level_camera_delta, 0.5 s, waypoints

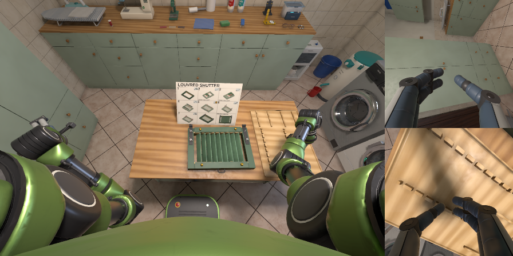R 606 834 356, -6 100 1, -62 -5 78, 14, tips 0 -16 146, 12 15 146, -12 15 146. L -583 508 302, -71 26 66, 16 96 -21, 20, tips 0 19 146, 12 -18 147, -12 -18 147. Base. Camera 931, 0 87 49, 100 0 0

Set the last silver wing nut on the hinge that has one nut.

R569501487502385497499t500500500i500500500m500499500 L500500499500500500499t500500500i500500500m500500500 B500500500
